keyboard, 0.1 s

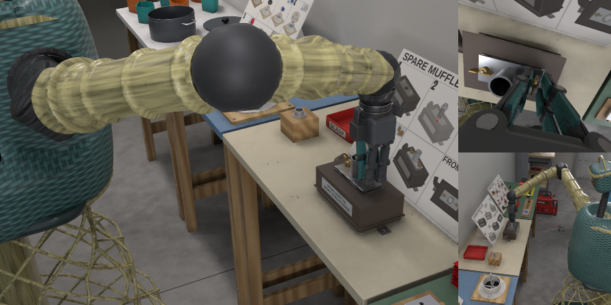R 255 694 1063, 0 100 0, 33 0 -94, 17. Base. Camera 812, -4 50 86, 100 7 0

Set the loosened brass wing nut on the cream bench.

> r5 s2 e12
